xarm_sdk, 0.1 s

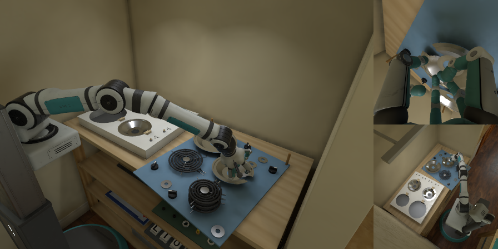R 495 -714 93, 50 -20 -84, 28 96 -7, 26, tips 0 -39 147, 27 -8 110, 7 9 147, -8 10 147, -26 -8 109. Base. Camera -279 -901 761, 74 44 -51, 52 -85 2
arm.set_servo_cartesian([494.8, -714.2, 92.6, -175.4, 32.2, 166.1])
arm.set_gripper_position(138)
arm.move_thumb(0.0, -38.7, 146.9)
arm.move_index(26.9, -8.4, 109.6)
arm.move_middle(6.5, 8.9, 146.7)
arm.move_ring(-7.8, 10.3, 146.9)
arm.move_little(-26.4, -8.0, 108.6)
base.move(0.0, 0.0, 0.0)

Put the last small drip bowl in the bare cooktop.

arm.set_servo_cartesian([499.0, -711.8, 93.0, -175.5, 32.1, 165.6])
arm.set_gripper_position(133)
arm.move_thumb(0.0, -38.8, 146.9)
arm.move_index(26.6, -8.4, 109.1)
arm.move_middle(5.6, 8.5, 146.4)
arm.move_ring(-6.8, 9.9, 146.6)
arm.move_little(-26.1, -8.4, 108.5)
